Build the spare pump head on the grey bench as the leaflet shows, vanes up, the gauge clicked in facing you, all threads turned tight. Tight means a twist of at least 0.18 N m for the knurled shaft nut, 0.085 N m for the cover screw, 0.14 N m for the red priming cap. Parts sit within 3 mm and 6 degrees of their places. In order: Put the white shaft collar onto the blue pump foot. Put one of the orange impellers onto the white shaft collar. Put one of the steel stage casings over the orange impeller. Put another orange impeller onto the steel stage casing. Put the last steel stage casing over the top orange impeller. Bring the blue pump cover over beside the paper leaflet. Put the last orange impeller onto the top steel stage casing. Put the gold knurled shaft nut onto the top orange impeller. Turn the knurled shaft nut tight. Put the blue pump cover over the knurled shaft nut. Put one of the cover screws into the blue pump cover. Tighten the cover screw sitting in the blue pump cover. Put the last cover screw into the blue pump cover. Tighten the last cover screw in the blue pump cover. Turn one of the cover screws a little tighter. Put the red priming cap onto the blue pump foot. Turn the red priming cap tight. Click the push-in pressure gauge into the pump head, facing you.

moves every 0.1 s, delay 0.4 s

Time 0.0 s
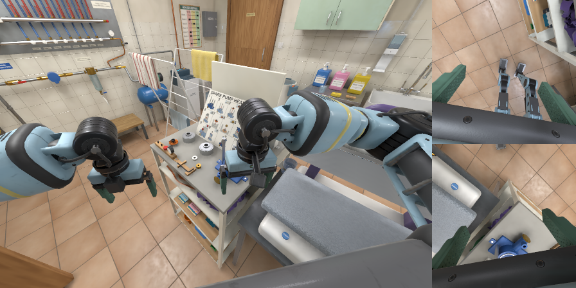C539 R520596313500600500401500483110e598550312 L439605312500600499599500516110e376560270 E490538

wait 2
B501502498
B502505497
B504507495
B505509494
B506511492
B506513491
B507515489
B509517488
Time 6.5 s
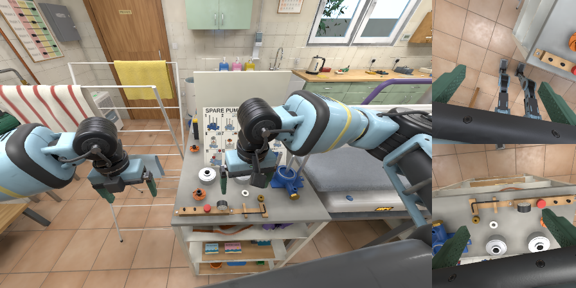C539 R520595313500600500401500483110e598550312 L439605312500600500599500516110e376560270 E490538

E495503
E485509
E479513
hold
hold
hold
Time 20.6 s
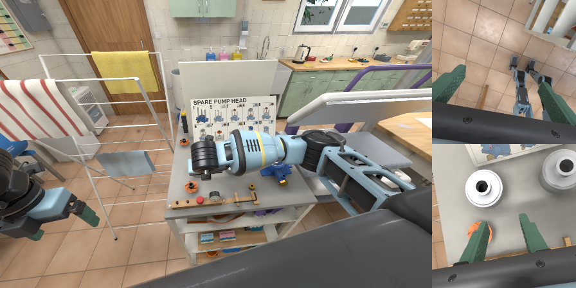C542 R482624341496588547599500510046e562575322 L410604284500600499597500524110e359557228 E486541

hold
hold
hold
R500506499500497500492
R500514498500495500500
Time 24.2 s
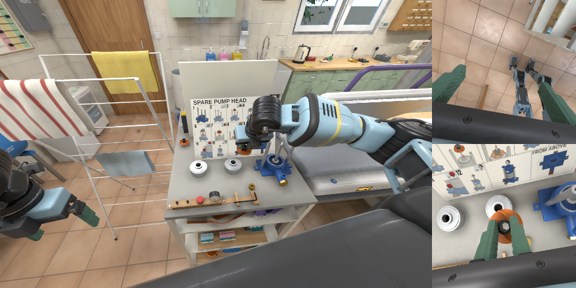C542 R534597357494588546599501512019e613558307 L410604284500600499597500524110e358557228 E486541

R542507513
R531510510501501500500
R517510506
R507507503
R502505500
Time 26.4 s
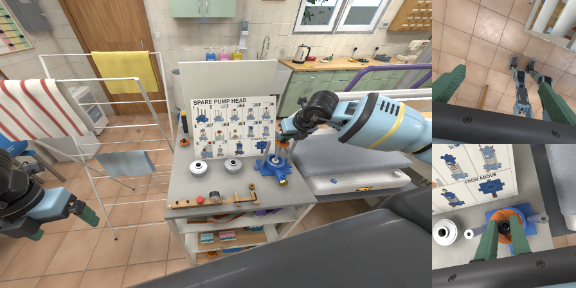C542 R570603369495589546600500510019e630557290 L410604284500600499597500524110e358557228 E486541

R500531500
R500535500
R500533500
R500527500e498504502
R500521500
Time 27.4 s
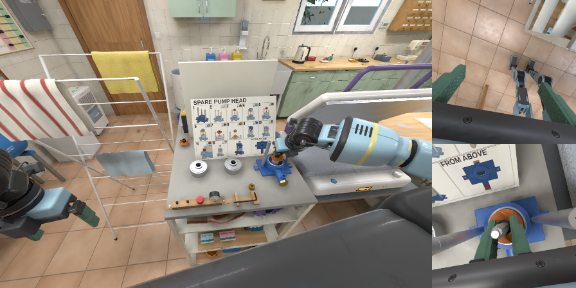C542 R570625369495589546600500510019e629563291 L410604284500600499597500524110e358557228 E486541

R500500500500500500511
hold
hold
hold
R500498499
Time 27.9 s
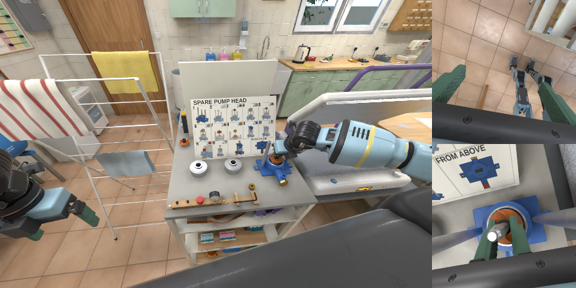C542 R570626369495589546600500510027e629563291 L410604284500600499597500524110e358557228 E486541

R501495498
R501492492
R502489483
R498489475
R492491470
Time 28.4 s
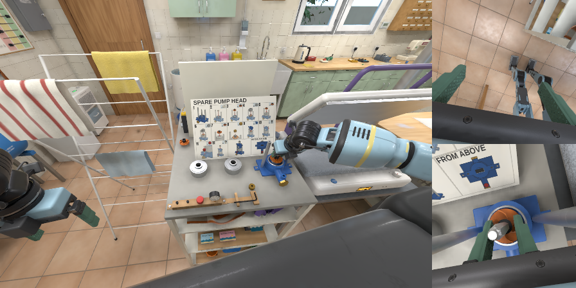C542 R570625368495589546600500510030e629563291 L410604284500600499597500524110e358557228 E486541

R480495474
R464497486
R450499497500500500530
R443499504e464511541
R439499507e456510543
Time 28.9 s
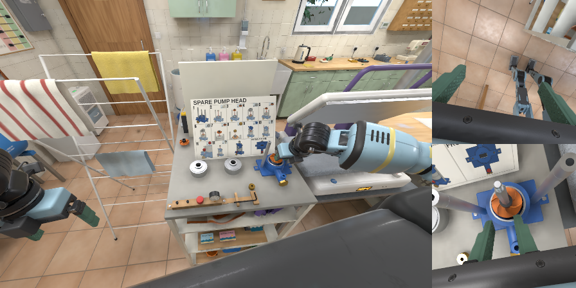C542 R567621356495588546600500510030e632561286 L410604284500600500597500524110e358557228 E486541

R438499508e451511540
R438500507e449510535
R439500507
R439499508
R439499508
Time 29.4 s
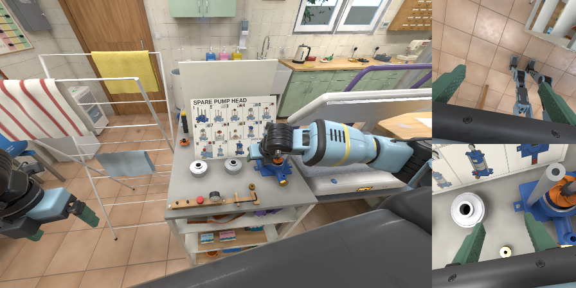C542 R532620358495589546600500510060e612567307 L410604284500600500597500524110e358557228 E486541

R439500507501499500500
R441501506
R447503506e448499508
R456505506
R467505505
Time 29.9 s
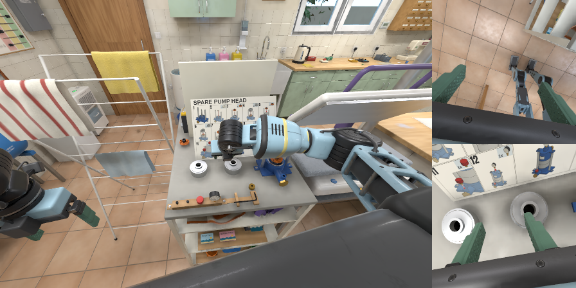C542 R499620362495588546599500510060e581571320 L410604284500600499597500524110e358557228 E486541

R480505502
R491504501
R497502501
hold
hold
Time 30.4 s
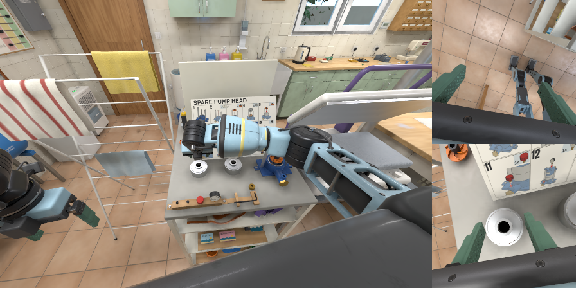C542 R480622363495588547599500510060e560572322 L410604284500600499597500524110e359557228 E486541

R501504499500500500492
R501509498
R501516497
R501519498
R500520499
R500518499
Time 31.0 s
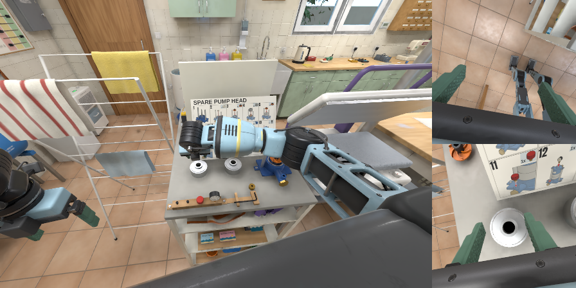C542 R480624363495588547599500510052e559573322 L410604284500600499597500524110e358557228 E486541

R500513500
R500509500
R500504500
hold
R500500500500500500460
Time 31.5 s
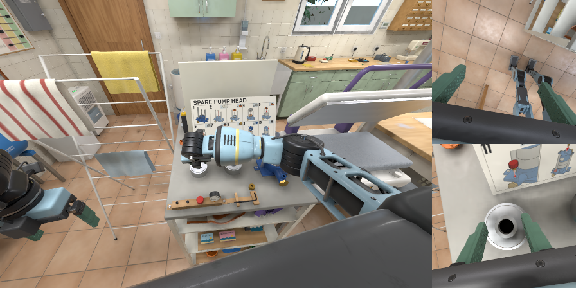C542 R480634363495588547599500510052e559578321 L410604284500600499597500524110e358557228 E486541

R500500500500500500460
R500500500500500500460
R500500500500500500465
hold
hold
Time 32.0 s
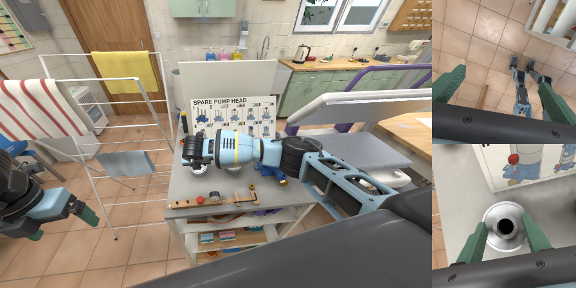C542 R480635363495588547599500510041e558579321 L410604284500600499597500524110e358557228 E486541

R501495500
R502488500
R509478501
R518471501
R532467502
R544465503
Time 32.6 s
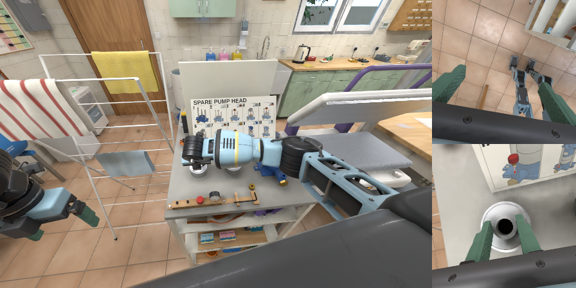C542 R480634362495588547599500510035e559577321 L410604284500600499597500524110e358557228 E486541

R551465504
R554465504
R555465503e550479490
R554465503e548478487
R555464504
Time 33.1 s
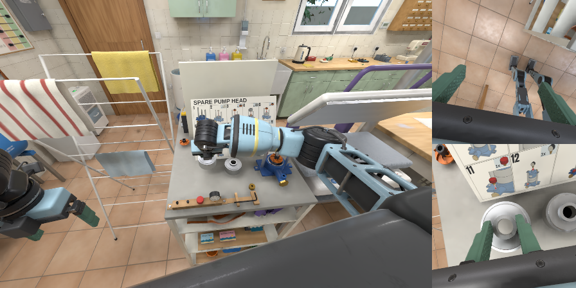C542 R496617364495588547599500510035e578569322 L410604284500600499597500524110e358557228 E486541

R555466504
R555468504
R556473504
R557481504
R557489504
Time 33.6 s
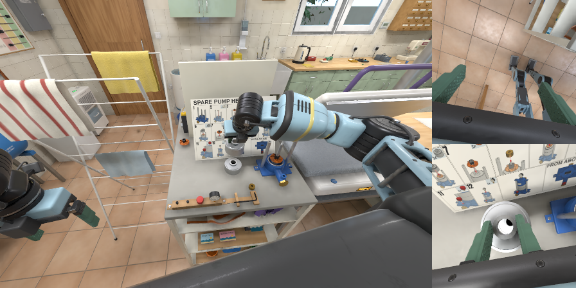C542 R529596366495588547599500510035e604559313 L410604284500600499597500524110e358557228 E486541

R553498503
R546505503
R533513502
R521518501
R510522501
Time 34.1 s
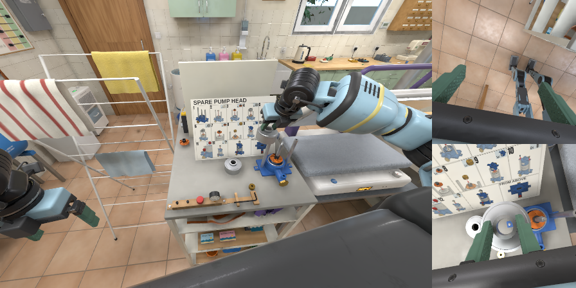C542 R557587368495588547599500510035e624555298 L410604284500600499597500524110e358557228 E486541

R504521501
R501516500
R500510499
R500505499
hold
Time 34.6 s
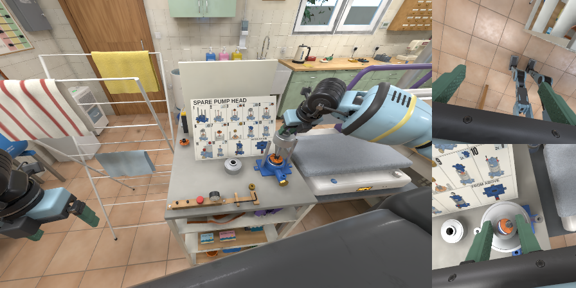C542 R570596369495588547599500510035e630557290 L410604284500600499597500524110e358557228 E486541

hold
R500499500
hold
hold
R500504500e500497500
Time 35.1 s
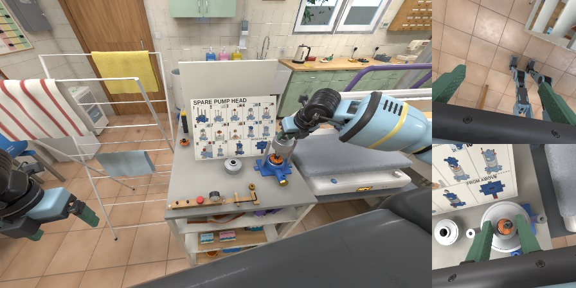C542 R570600369495588547599500510035e630558290 L410604284500600499597500524110e358557228 E486541

R500511500
R500520500
R500529500
R500532500
R500531500
R500526500
R500519499
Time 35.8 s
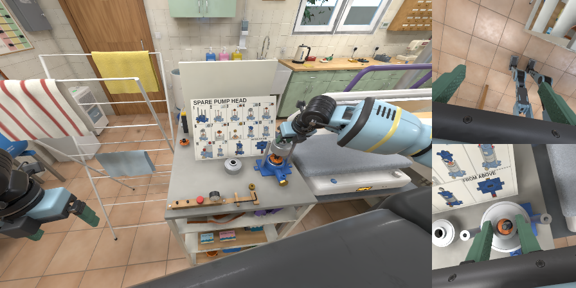C542 R570609369495588547599500510035e630560290 L410604284500600499597500524110e358557228 E486541

R499512499
R499506500
R500502500
hold
hold
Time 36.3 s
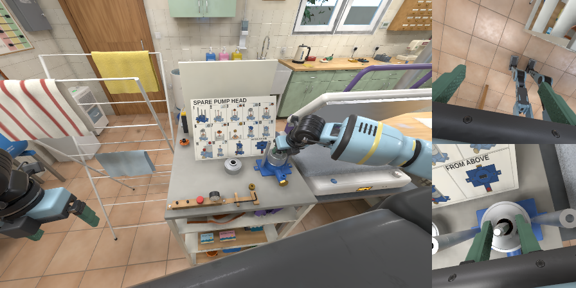C542 R570622369495588547599500510035e629563290 L410604284500600499597500524110e358557228 E486541

R500498500
R500497500501500499500
R500499500
R499503500
hold
R500501500
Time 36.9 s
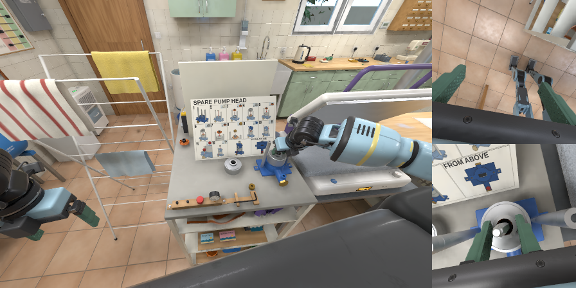C542 R570622369496588547599499510035e629563290 L410604284500600499597500524110e358557228 E486541

hold
hold
R500500500500500500510
R500500500500500500509
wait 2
R500499499
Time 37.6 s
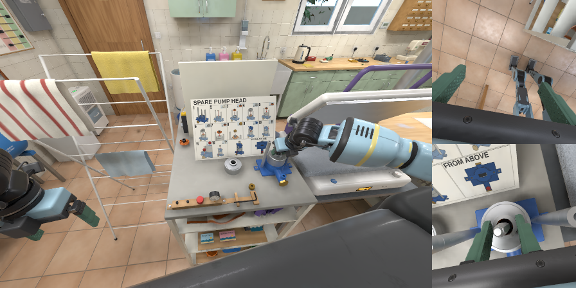C542 R570623369496588548599499510037e629564290 L410604284500600499597500524110e358557228 E486541

R500496498
R501491493
R502488485
R500489476500501500500
R496492470501502500500
R485496475503503500500
